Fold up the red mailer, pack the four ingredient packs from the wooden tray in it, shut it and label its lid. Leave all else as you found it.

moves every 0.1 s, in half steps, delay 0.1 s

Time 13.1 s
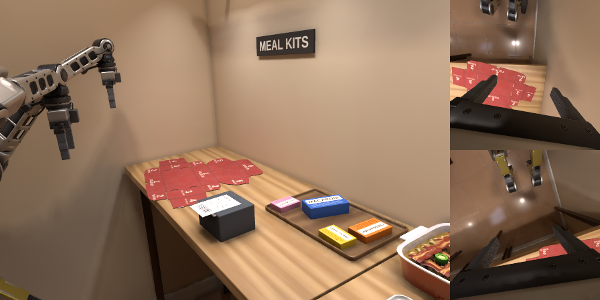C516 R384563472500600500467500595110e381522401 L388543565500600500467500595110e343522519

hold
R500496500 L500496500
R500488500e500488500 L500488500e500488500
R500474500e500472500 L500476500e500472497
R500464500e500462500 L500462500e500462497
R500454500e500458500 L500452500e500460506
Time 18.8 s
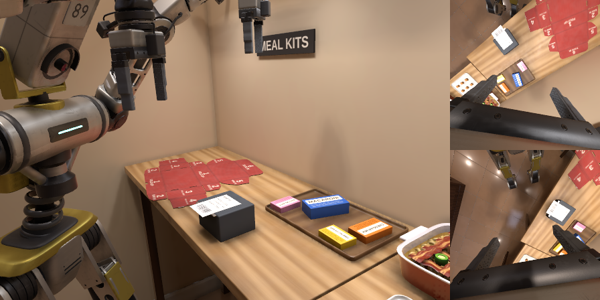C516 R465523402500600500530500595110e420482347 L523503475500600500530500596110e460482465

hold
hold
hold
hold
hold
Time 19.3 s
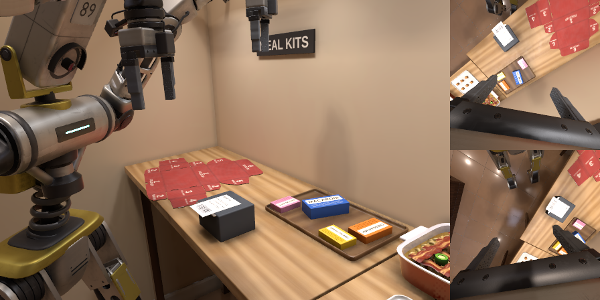C516 R467523402500600500529500596110e423482346 L525503474500600500529500596110e463482464

hold
hold
L527528515511504497500
L553558529524508495500
L564570534527508495500
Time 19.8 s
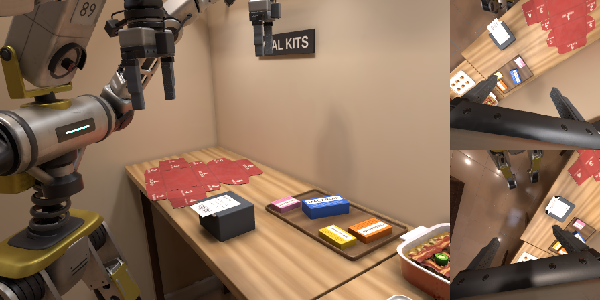C516 R468523402500600500530500596110e423482346 L529507477502600506531494595110e464483463

L564568534528508494500
L561566534528508494500
L561566534528510494500
L563566536528510494500
L559560531525508494500
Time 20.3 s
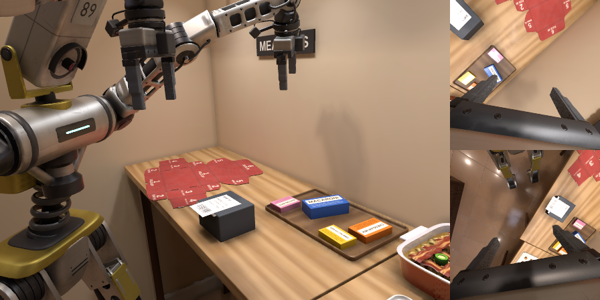C516 R468523402500600500530500596110e423482346 L547526486508595532538468587110e474495460

L536536518515504495500
L511510505
L500498500
hold
hold
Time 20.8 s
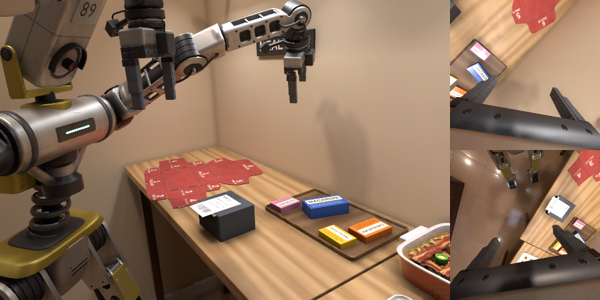C516 R468523402500600500530500596110e423482346 L553532490511591540539459582110e478502460

hold
Le506514494
Le510524490
Le510524490
Le510522493
Le511524494
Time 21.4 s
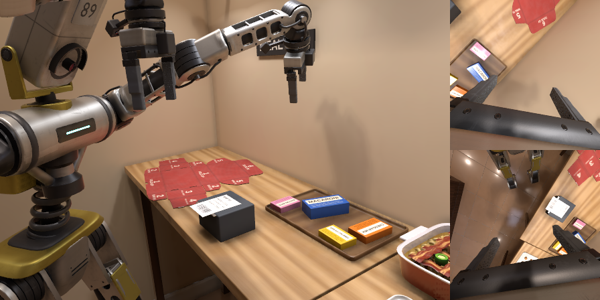C516 R468523402500600500530500596110e423482346 L553532489511591540539459582110e479505458

Le510524496
Le510522498
Le510522501
Le513524504
Le511524505
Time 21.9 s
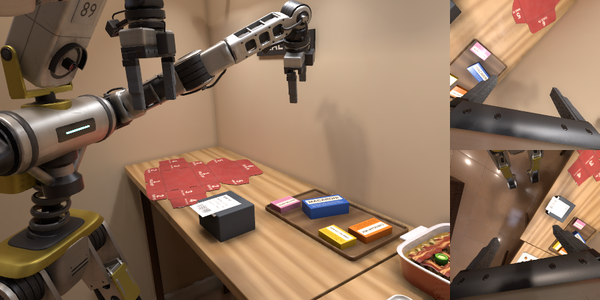C516 R468523402500600500529500596110e423482346 L553532489511591540539459582110e482512457

Le510522507
Le513520510
Le512520511
Le512518511
hold
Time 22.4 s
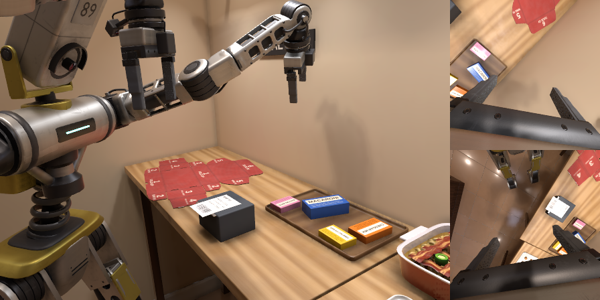C516 R468523402500600500530500596110e423482346 L553532489511591540539459582110e485518459

Le506506506
hold
hold
hold
L494504503517496503500
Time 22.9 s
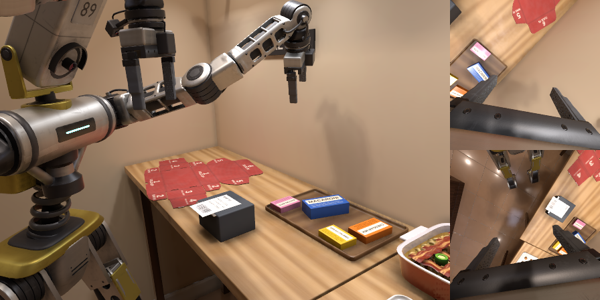C516 R468523402500600500530500596110e423482346 L553532489511591540539459582110e486520461

L489508506534492505500
L483510503550488506500
L476504505562486505500
L473494499568488504500
L470482491569490506500
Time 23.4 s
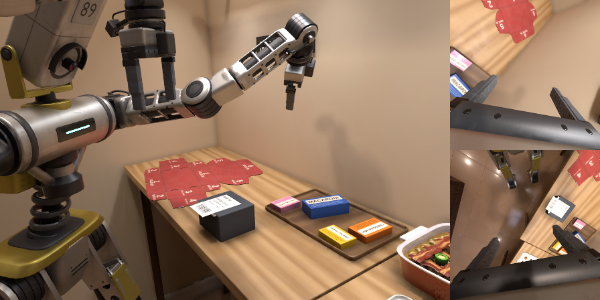C516 R468523402500600500530500596110e423482346 L549534491503571570535434566110e485530454

L470470482571492504500
L473462476571494502500
L474452469569498503500
L475446462569500506500
L477438458571500507500
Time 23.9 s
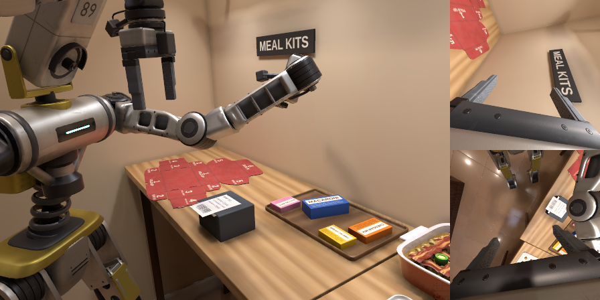C516 R468523402500600500530500596110e423482346 L542525485497513599535407513110e481549447

L481434456569498509500
L485430458570498512500
L489424462570496514500
L494420475565490519500
L498418484564484523500
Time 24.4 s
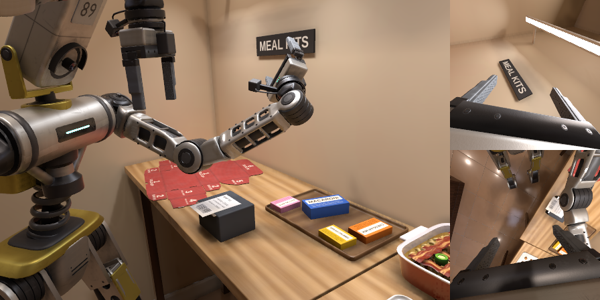C516 R468523402500600500529500596110e423482346 L537506473498449586544423455110e478566451

L500412500563476524500e514532572
L499406513558470526500e518522579
L495402517556466526500
L487400513556462523500
L482404499556462520500
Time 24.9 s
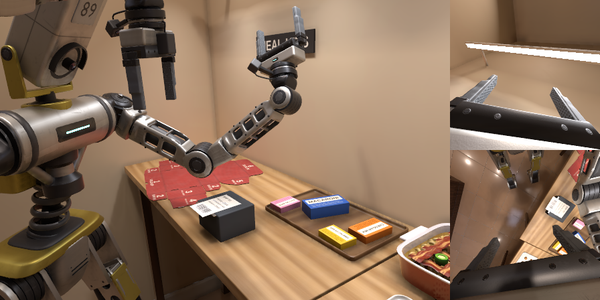C516 R468523402500600500530500596110e423482346 L536481473500410544571469437110e481573469

L478414482556464520500
L480432461557466522500
L481450442558466520500
L487478427560470519500
L494502419563472519500
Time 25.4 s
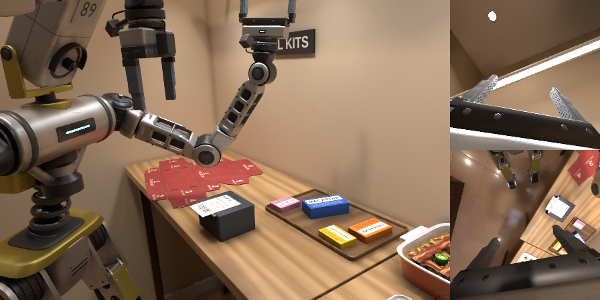C516 R468523402500600500530500596110e423482346 L531460466512401493591514462110e483572488

L503528416563472519500
L508550419563474519500
L513572426564476520500
L517588436564476520500
L520604447564478520500
